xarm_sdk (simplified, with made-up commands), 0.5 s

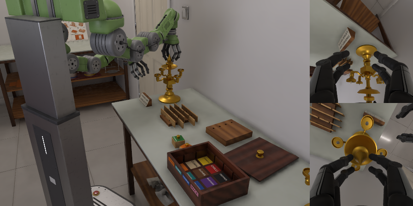R 693 -85 1054, 0 0 -100, 10 100 0, 36, tips 18 -26 146, 18 26 147, -18 26 146, -18 -26 146. L 614 88 937, 8 -55 -83, 99 13 1, 58, tips 18 37 147, 18 -37 147, -18 -37 147, -18 37 147. Base. Camera -650 -1003 1495, 71 56 -42, 61 -79 -2
right.set_servo_cartesian([693.0, -84.8, 1054.0, 179.7, 0.0, 174.3])
right.set_gripper_position(245)
right.move_thumb(18.1, -26.1, 146.5)
right.move_index(18.4, 26.3, 146.7)
right.move_middle(-18.4, 26.0, 146.4)
right.move_ring(-18.4, -25.6, 146.5)
left.set_servo_cartesian([613.6, 88.4, 937.0, 179.5, 34.0, 97.4])
left.set_gripper_position(392)
left.move_thumb(18.2, 37.3, 146.7)
left.move_index(18.4, -36.8, 146.9)
left.move_middle(-18.4, -36.7, 146.6)
left.move_ring(-18.4, 36.5, 146.9)
base.move(0.0, 0.0, 0.0)

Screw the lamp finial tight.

right.set_servo_cartesian([683.6, -67.4, 1053.7, 180.1, 0.5, 240.9])
right.set_gripper_position(244)
right.move_thumb(18.1, -26.3, 146.7)
right.move_index(18.4, 26.2, 146.8)
right.move_middle(-18.4, 26.1, 146.4)
right.move_ring(-18.4, -25.8, 146.4)
left.set_servo_cartesian([613.5, 88.4, 937.2, 179.5, 33.9, 97.3])
left.move_index(18.4, -36.6, 146.9)
left.move_middle(-18.4, -36.5, 146.8)
left.move_ring(-18.4, 36.9, 147.0)
base.move(-0.1, -0.1, 0.0)
